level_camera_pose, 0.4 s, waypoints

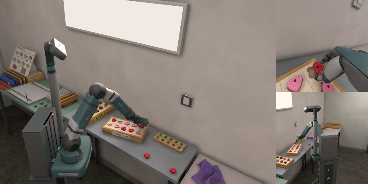R 92 989 1346, -5 88 47, 99 0 12, 22, tips 16 21 124, 15 71 126, 6 45 64. Camera 1081, 3 46 89, 100 -6 0
R523747586495588547599500512022t500500500i500500500m500500500

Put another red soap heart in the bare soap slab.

R522751591493589546599500515006t500507499i500494499
